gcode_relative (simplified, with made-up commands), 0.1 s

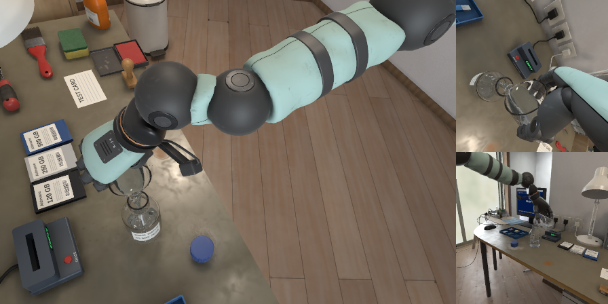R 714 -99 171, -24 -43 -87, 96 4 -28, 61, tips 15 11 124, 24 86 125, 5 87 126, -14 86 122, -35 78 109. Camera 748 211 653, -36 -45 -82, -87 48 12

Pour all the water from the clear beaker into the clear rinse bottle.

G91 G1 X0.6 Y0.6 Z0.6 A-0.9 B-0.1 C0.6 S46.2
